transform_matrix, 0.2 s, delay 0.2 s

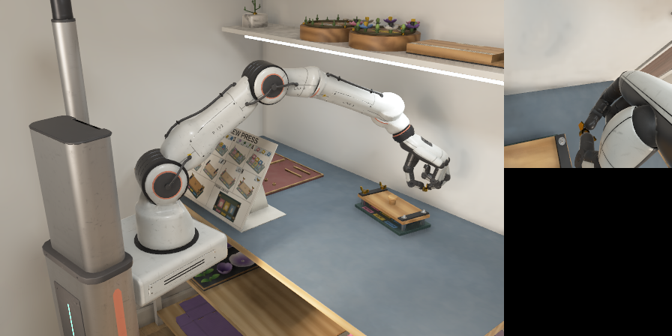R 759 -403 136, 1 -2 -100, 46 -89 2, 0, tips 24 51 155, 26 80 157, 9 64 89, -14 61 79, -31 59 73. Base. Camera -638 -951 799, 68 62 -38, 67 -74 -1
matrix: 0.886 0.464 0.006 0.759 0.464 -0.885 -0.022 -0.403 -0.004 0.022 -1.000 0.136; gripper: 0.000; thumb: 0.024 0.051 0.155; index: 0.026 0.080 0.157; middle: 0.009 0.064 0.089; ring: -0.014 0.061 0.079; little: -0.031 0.059 0.073
base: 0.000 0.000 0.000

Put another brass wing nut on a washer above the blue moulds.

matrix: 0.885 0.466 0.016 0.762 0.466 -0.884 -0.028 -0.413 0.002 0.032 -0.999 0.129; thumb: 0.025 0.060 0.151; index: 0.027 0.072 0.153; ring: -0.015 0.062 0.079; little: -0.030 0.059 0.073
